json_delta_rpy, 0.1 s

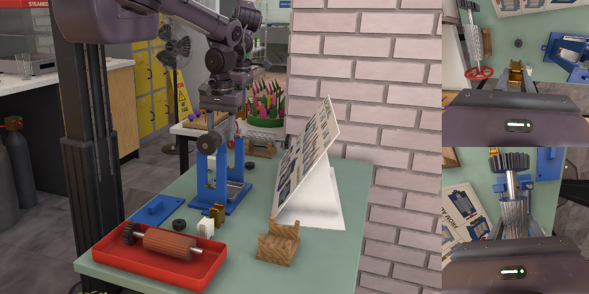R 412 0 201, 0 0 -100, -100 -9 0, 49. L 359 243 222, 0 0 -100, 9 -100 0, 26. Base. Camera 908 -932 552, -44 83 -35, 88 47 0

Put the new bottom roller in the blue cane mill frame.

{"right": {"position": {"x": -0.1, "y": 0.1, "z": -5.0}, "rotation": {"roll": 0.0, "pitch": 0.1, "yaw": 0.0}, "grip": 0.39}, "left": {"grip": 0.00}}
